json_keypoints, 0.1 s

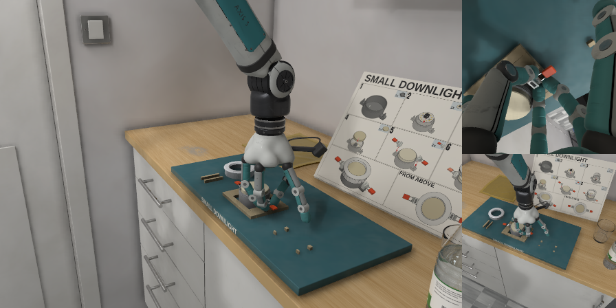R 646 125 43, 0 -4 -100, -100 -9 0, 11, tips 0 -14 146, 91 -30 145, 8 10 147, -9 12 147, -100 -32 140. Camera 305 -540 426, 34 87 -35, 93 -36 1
{"arm": {"points": [645.9, 129.8, 163.3, 661.6, 126.0, 43.3, 630.3, 123.3, 43.4], "thumb": [0.0, -13.8, 146.3], "index": [91.0, -30.0, 144.7], "middle": [7.7, 10.0, 146.6], "ring": [-8.6, 11.8, 146.8], "little": [-99.5, -32.5, 140.2]}}

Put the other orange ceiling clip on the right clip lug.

{"arm": {"points": [646.2, 129.6, 163.4, 656.3, 125.3, 43.4, 636.3, 123.6, 43.5], "thumb": [0.0, -7.0, 142.6], "index": [90.9, -30.1, 144.8], "middle": [6.6, 6.2, 144.5], "ring": [-6.0, 5.3, 143.0], "little": [-99.8, -32.2, 140.0]}}
